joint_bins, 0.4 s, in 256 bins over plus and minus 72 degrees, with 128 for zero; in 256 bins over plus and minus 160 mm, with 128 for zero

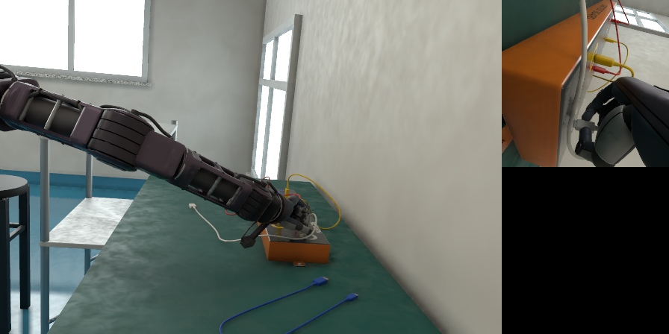R joints 99 122 -125 60 24 17 1, 126 -803 57, 8 -87 -49, 100 5 8, 1, tips 11 30 90, 15 50 93, 6 38 52, -9 36 47, -18 35 43. Torso joints 586. Base. Camera -806 -610 376, 98 -5 -20, -4 -100 9

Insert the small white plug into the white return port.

129 128 127 128 128 128 128 0 128 128 128 128 128 128 128 128 128 128 128 128 128 128 128 128 128 128 128
